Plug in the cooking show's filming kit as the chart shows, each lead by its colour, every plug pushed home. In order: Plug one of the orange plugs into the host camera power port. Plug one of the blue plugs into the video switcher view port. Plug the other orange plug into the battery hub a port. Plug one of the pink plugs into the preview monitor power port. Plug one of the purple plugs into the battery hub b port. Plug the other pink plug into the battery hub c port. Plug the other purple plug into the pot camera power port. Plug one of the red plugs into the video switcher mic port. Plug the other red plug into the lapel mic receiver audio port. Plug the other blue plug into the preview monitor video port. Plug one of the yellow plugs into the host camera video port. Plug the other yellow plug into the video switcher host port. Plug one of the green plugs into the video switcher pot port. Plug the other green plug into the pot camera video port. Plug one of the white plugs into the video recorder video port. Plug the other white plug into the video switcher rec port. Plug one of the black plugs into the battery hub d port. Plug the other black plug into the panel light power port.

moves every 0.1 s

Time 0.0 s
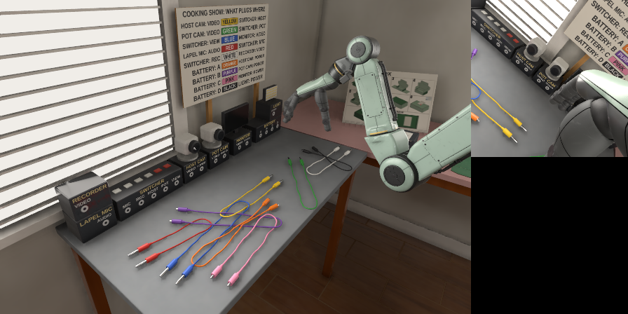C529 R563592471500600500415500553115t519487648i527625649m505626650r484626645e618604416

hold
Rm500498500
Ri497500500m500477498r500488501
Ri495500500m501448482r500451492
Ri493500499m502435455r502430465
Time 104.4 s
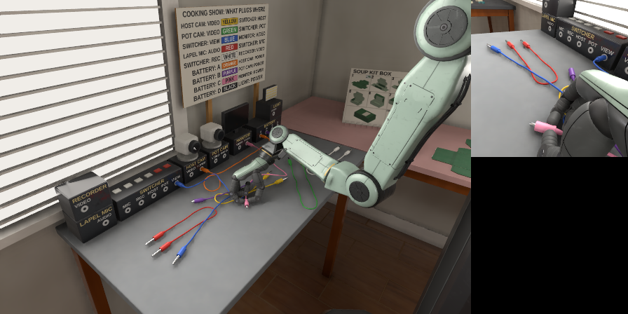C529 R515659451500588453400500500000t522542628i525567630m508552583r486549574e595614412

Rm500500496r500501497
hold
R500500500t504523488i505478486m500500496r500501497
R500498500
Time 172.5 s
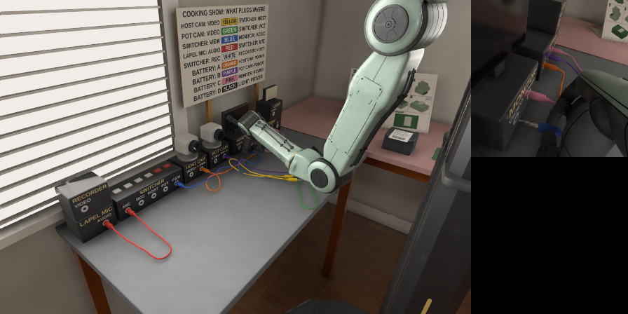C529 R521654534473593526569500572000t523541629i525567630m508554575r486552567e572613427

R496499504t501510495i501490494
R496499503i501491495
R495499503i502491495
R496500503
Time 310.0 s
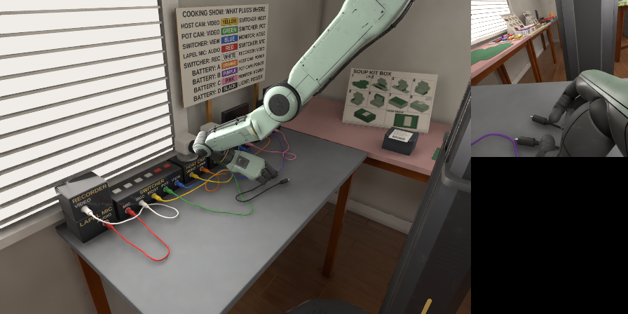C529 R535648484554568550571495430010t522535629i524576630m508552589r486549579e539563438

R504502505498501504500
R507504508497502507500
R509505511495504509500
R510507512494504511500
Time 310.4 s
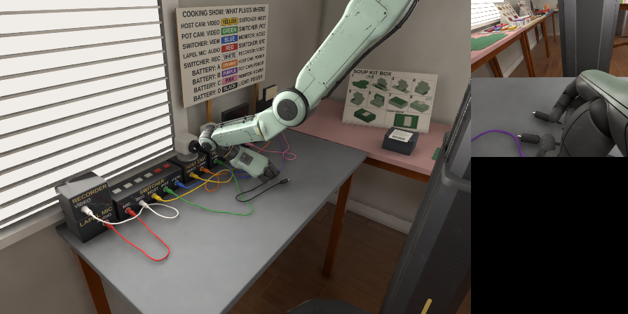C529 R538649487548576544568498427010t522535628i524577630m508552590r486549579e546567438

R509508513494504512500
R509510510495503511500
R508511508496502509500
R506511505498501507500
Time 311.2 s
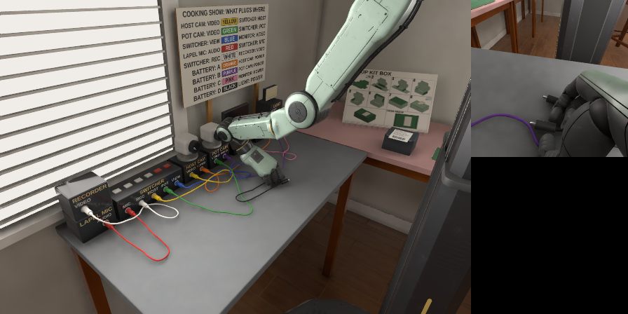C529 R542659492533588534564505423010t522535628i524577630m508552590r486549579e554569441

hold
R500501500
hold
Ri499501501
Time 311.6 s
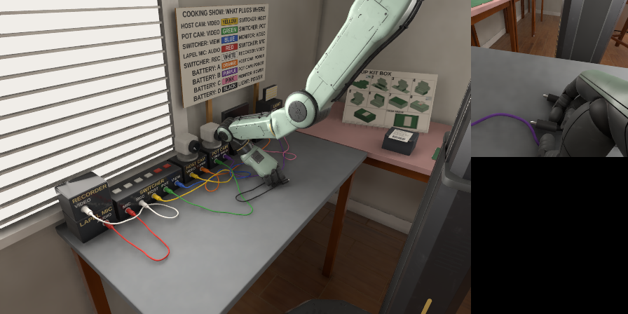C529 R542659492533588533564505423010t522535628i524576630m508552590r486549579e554569441

hold
Rt500503500i500497501
Rt500505500i501496501
R500501501
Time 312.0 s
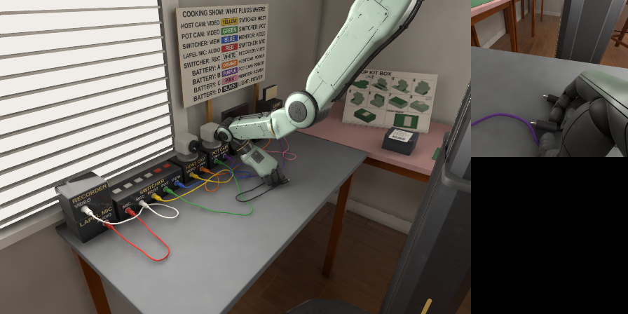C529 R542659492533588533564505423007t522538629i524575630m508552590r486549579e554569441

Ri500495500
Ri500495500
Rt500501500
Rt500498500i500501500
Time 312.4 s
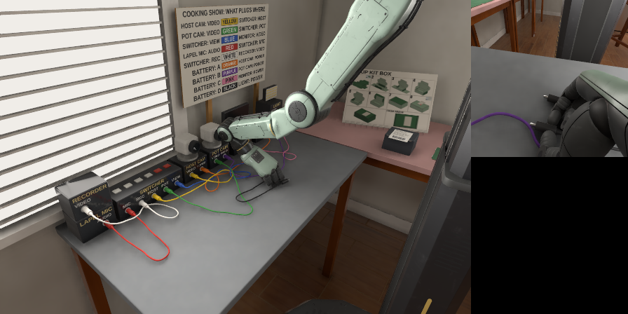C529 R542659492533588533564505423002t522540629i524570630m508552590r486549579e554569441

Rt501507496i502493496m500500498r500500499
Rt502516491i503486491m500499496r500500496
Rt503521488i504481488
Rt502517492i503484492m500500496r500500496
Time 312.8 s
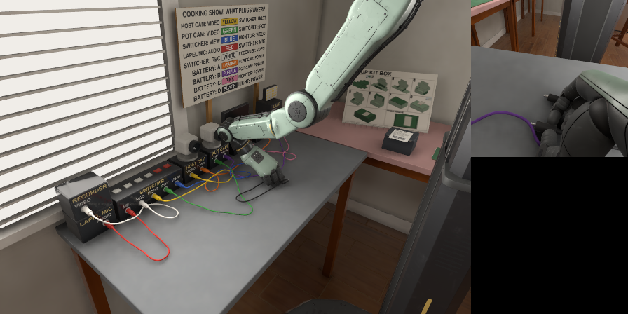C529 R542659493533588533564505423000t523542627i525568629m508552587r486549576e554569441

Rt501513494i502488494m500500496r500500497
Rt501509496i502491496m500500496r500500497
Rm500500496r500501497
Rm500500496r500501497
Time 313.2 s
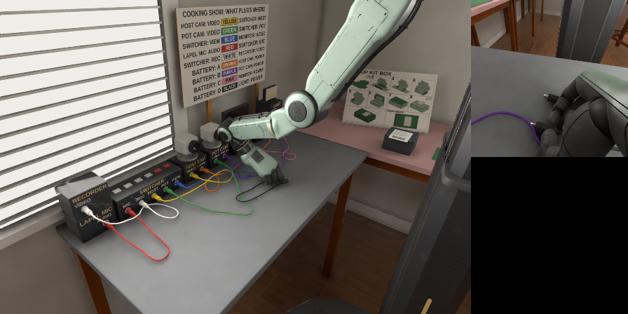C529 R542659493533588534564505423000t523542628i525568630m508552582r486549572e554569441

hold
R500497500m500500496r500501497
R500492500500502499500
R499487500500507498500
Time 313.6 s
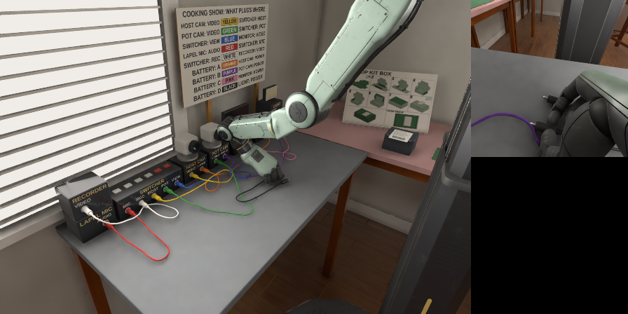C529 R542658492534588533563505422000t523542628i525568630m508552577r486550569e555569441

R499485502501513498500m500502499r500501498
R499484505502519498500t500510495i501490495
R500483508502524498500t500509496i501491496r500501499
R502484514502527500500t501510495i502490495
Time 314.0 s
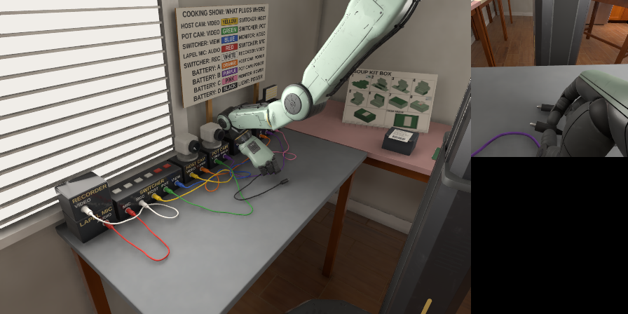C529 R542650494544586525540506408000t522542628i525568630m508554576r486551567e552565448

R506486519503528501500t502513494i503488493
R508488522503528502500t502515493i503486492
R508490523503527503500t502517491i502484490
R508491524503527503500t502519489i499482488
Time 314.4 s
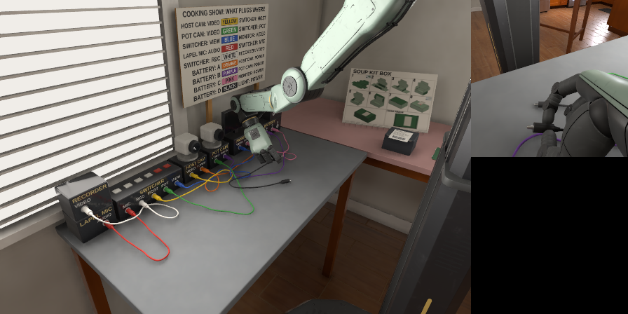C529 R545645503549587508497511401000t521542629i532567630m508554576r486552567e554558463

R509491524502528503500t505522487i497482488
R510491523502528504500i502481487
R511491523502527503500t505521488
R512491522502527502500
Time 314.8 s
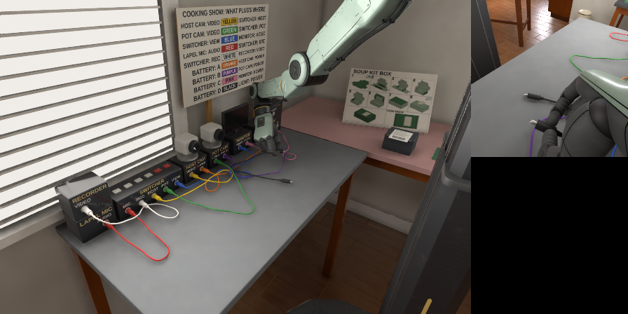C529 R550641512545589490455513411000t522543628i525568630m508554576r486552567e561549476

R512491522502528502500
R512493522502528502500
R512493522502527502500
R513493522501527501500
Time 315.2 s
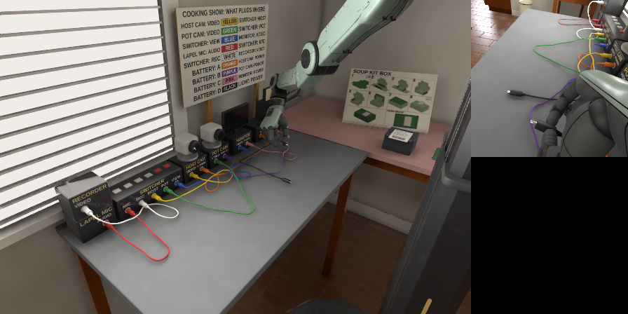C529 R554638521536590475422514439000t522543628i525568630m508554576r486552567e572545484

R513493522501528501500
R513493522501528501500
R513493521500527501500
R513493521500527500500
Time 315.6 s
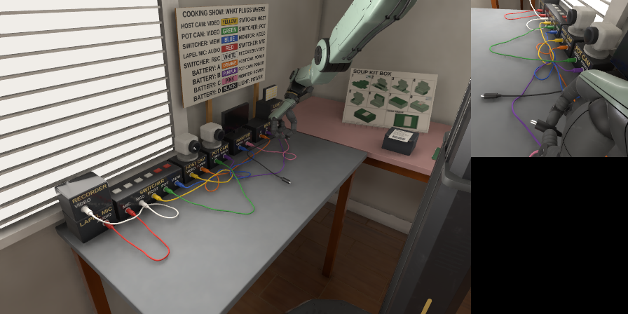C529 R559634531521590462403513478000t522543628i525568630m508554576r486552567e582543487

R514494522500528500500
R514495522499528500500
R513494521499528500500
R512494522499527500500
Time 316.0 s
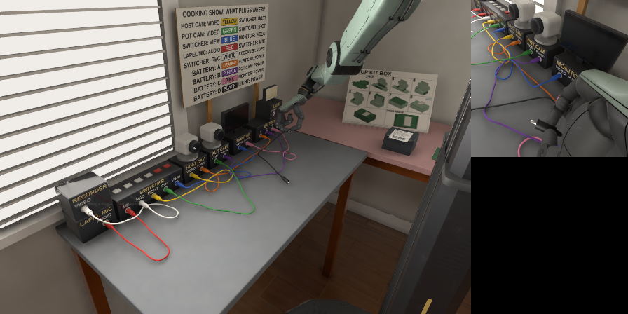C529 R565631540503589455403514521000t522543628i525568630m508554576r486552567e591546484

R512494522499527499500
R512493522499528499500
R511494521499528499500
R509494521499528499500
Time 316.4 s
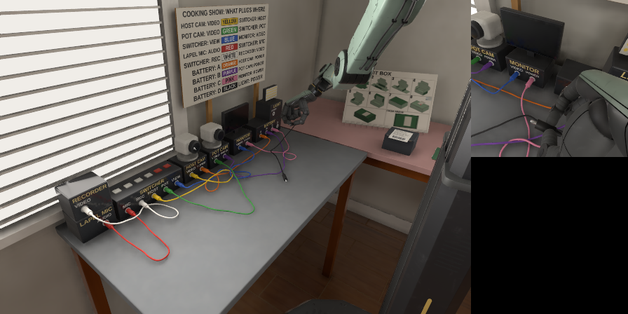C529 R569628550485588456421516559000t522543628i525568630m508554576r486552567e596551479

R508494522500528499500
R508495522500528499500
R507495522499527499500
R505494522499527499500
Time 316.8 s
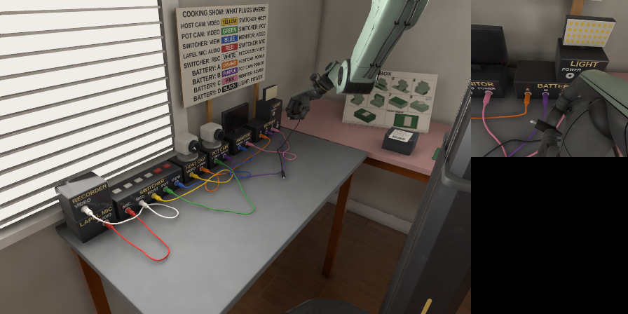C529 R572626561468588465454518587000t522543628i525568630m508554576r486552567e597557473

R504494522500528499500
R503494522500528499500
R502494522500527499500
R501495522500528499500
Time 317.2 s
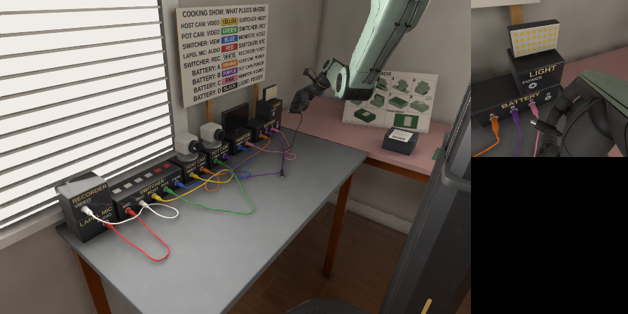C529 R573623572456588480494520598000t522543628i525568630m508554576r486552567e595561469

R501495523499528499500
R500495523499528499500
R499495523500528499500
R497495521500526499500
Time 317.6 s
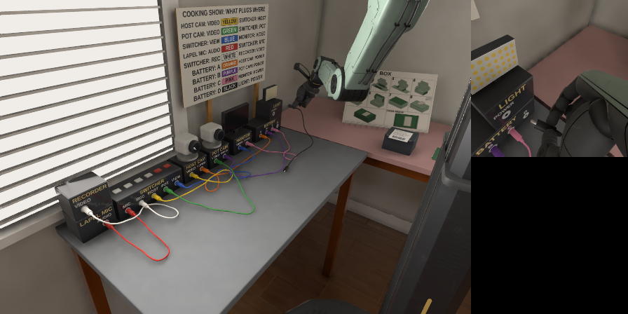C529 R573620583452588499537521591000t522543628i525568630m508554576r486552567e591561468

R497495519500523499500
R497496516500518499500
R497498511500512499500
R498499506501507499500
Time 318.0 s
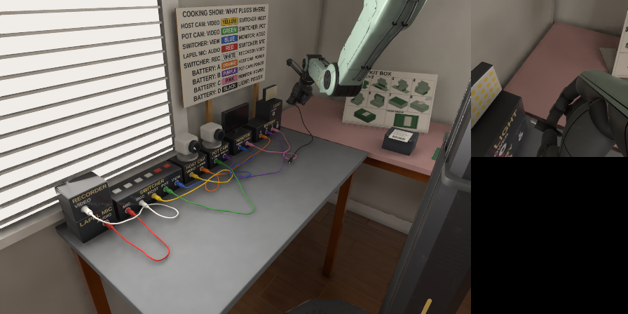C529 R572619591453588512560522577000t522543628i525568630m508554576r486552567e586558472

R499499502t504519490i503482488m500500499
Rt504514493i502485491m500501498r500501499
Rt503510495i501489493r500501498
Rt503508496i500491494r500501499
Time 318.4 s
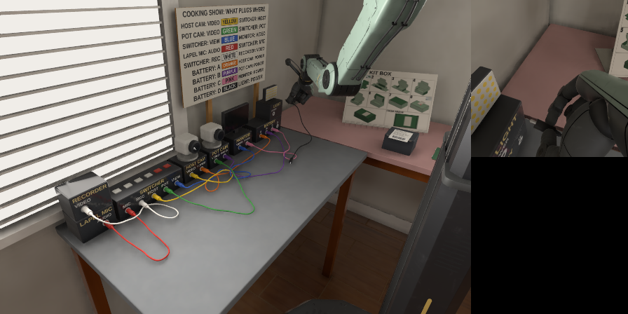C529 R572618592454588514562521575000t523542628i527568631m508555574r486552566e586558472

hold
Ri502491495m500499501r500500501
hold
hold
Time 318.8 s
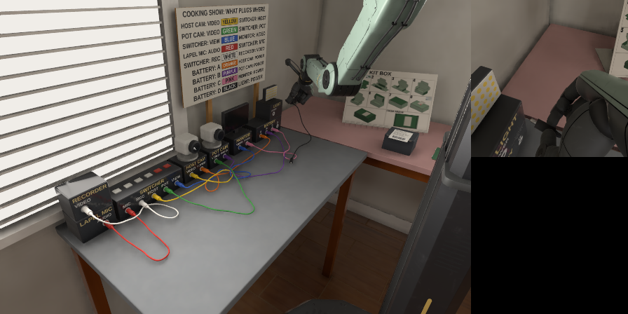C529 R572619592454588514562520576000t524542628i525568630m508554575r486553566e586558472

hold
hold
R500503500
R500508500e500507501
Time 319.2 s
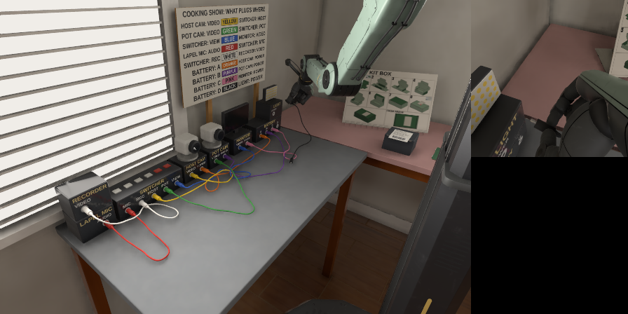C529 R572619592454588514562521576000t524542628i525568630m508554575r486553567e586558472

R500514500e500516501
R500520500e500520500
R500525500e500519501
R500523500e500519501
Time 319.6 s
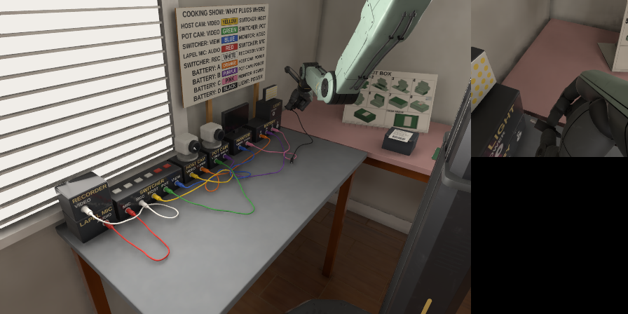C529 R572628592454588514562521576000t524542628i525568630m508554575r486553567e586566472

R500519500e500520500
R500519499e500520500
R500519499e500519500
R500519500e500519500
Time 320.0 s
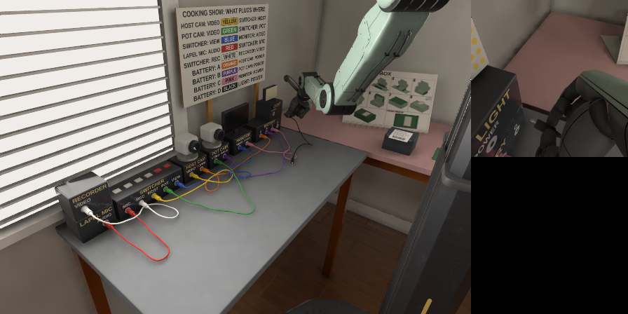C529 R572637591454588514562521576000t524542628i525568630m508554575r486553567e586574472

R500519500e500519501
R500518500e500519500
R500517500e500519500
R500518500e500519500
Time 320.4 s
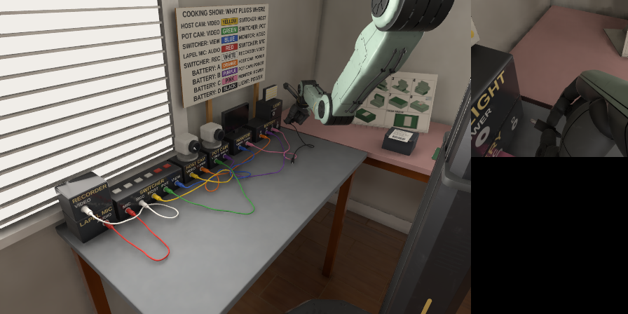C529 R572645592454588514562521576000t524542628i525568630m508554575r486553567e586583472

R500519500e500519500
R500518500e500520500
R500513499e500521500
R500507499e500514500
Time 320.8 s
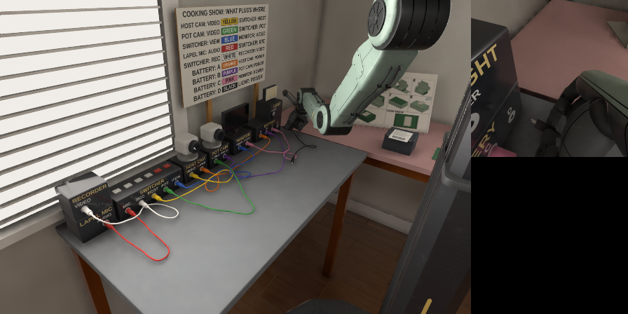C529 R572653592454588514562521575000t524542628i525568630m508554575r486553567e586592472

hold
hold
hold
hold
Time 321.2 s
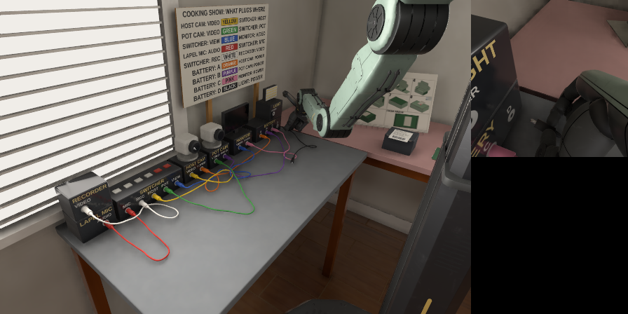C529 R572653592454588514562521575000t524542628i525568630m508554575r486553567e586593472

hold
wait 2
R495500504497498497500
R491500507495497494500
R490499509495497493500t501510496i502490494r500499501
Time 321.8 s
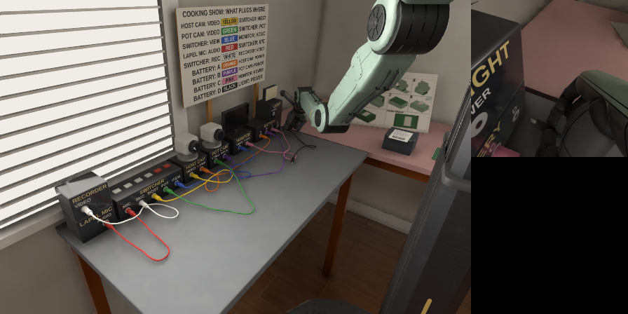C529 R571653593458590509561521576000t524542628i525568630m508554575r486553567e584589476

R490500508495496493500t501509496i502491494
R492498507497497496500t501510496i502490494
R494499505t501512494i502488492
R496500503t501512495
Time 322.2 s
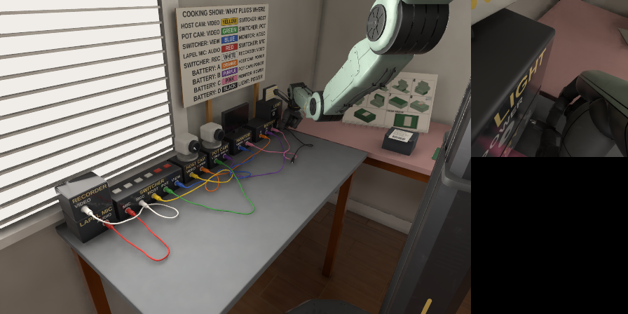C529 R567654596463593503560521578000t524542628i526568630m508554575r486552568e581582483

R497499503t501509496i501491494r500500499
R497499503
R496499502t502510496i501489494
R497499501500500500500t502512495i501487492
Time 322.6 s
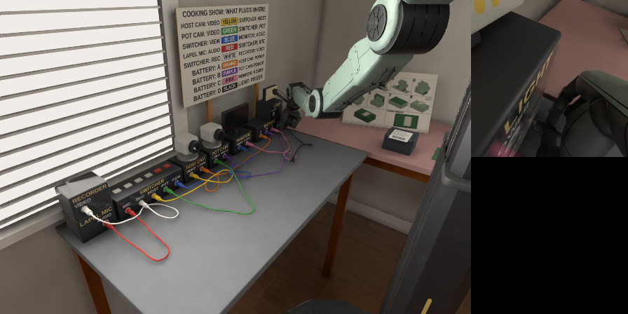C529 R566654597463593503560521577000t523542628i526568631m508554575r486552567e581581484

R497499501t502514493i501485490r500500501
Rt503516492i503483489
Rt503518490i503481487
Rt503520489i501478484
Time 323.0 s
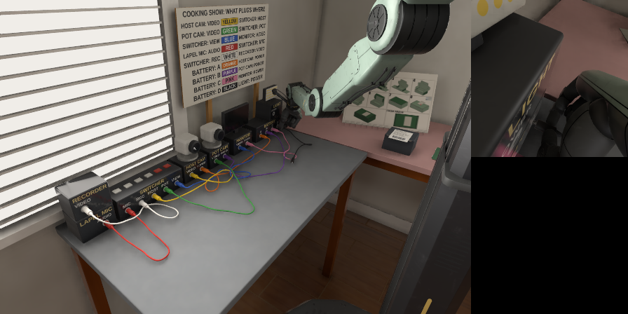C529 R566653597463593503560521577000t522543628i524568631m508554575r486552568e580580484

Ri505480486
R499500500
R499500500500500500500i504479485
R499499500
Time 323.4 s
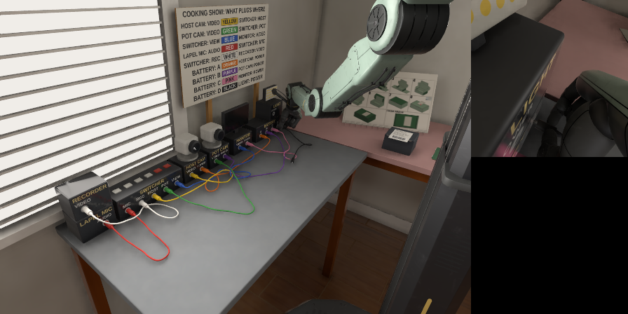C529 R566654597463593503560521577000t522543628i524568631m508554575r486552568e580581484

R499498501
R497498502
R495497503
R493496505
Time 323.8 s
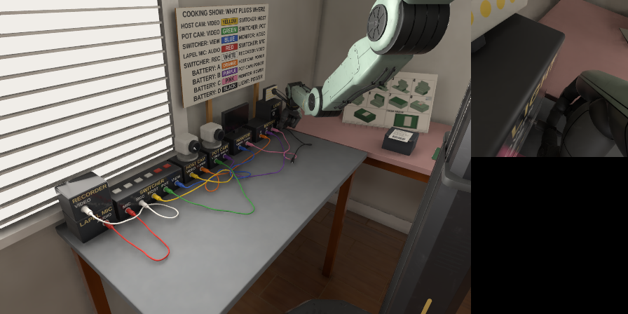C529 R566653597464593503560521577000t522543628i525568631m508554575r486552568e580580485

R492496506
R491497506
R491497506
hold
